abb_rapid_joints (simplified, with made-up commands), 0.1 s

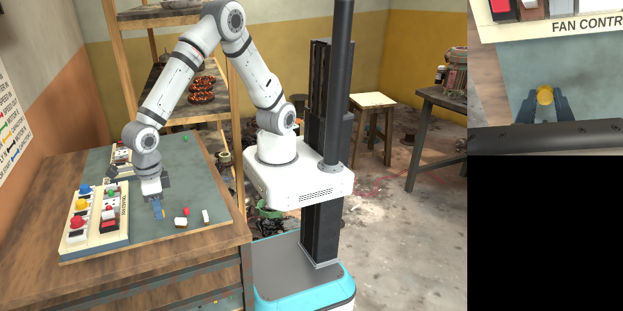R joints -28 28 105 0 48 29, 515 240 44, -1 0 -100, -2 -100 1, 26. Torso joints 434. Base. Camera 485 962 566, -23 -85 -47, -95 30 -7
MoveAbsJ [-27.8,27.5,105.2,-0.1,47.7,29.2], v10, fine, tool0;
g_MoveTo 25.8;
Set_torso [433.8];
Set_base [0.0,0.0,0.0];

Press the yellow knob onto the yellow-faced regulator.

MoveAbsJ [-22.9,22.1,106.6,-0.2,51.7,24.3], v300, fine, tool0;
g_MoveTo 16.9;
Set_base [0.2,0.0,0.0];
